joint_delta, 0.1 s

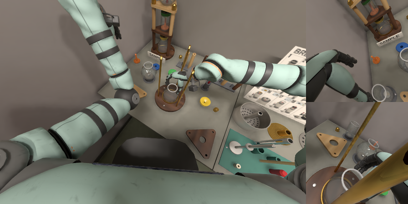R joints 72 62 -71 121 -126 51 -155, 433 -69 892, -17 17 -97, 70 71 0, 56, tips 13 4 105, 18 73 105, 3 73 105. L joints 68 -15 30 111 44 -165 53, 541 188 1041, -4 0 -100, -100 0 4, 81, tips 13 10 103, 18 -89 104, 3 -89 105. Torso joints 219. Base. Head 4 55. Camera 142 4 1321, 43 4 -90, 7 -100 -1

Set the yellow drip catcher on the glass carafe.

R500500500500500500500506t500498500i500504500m500504500 B500500500
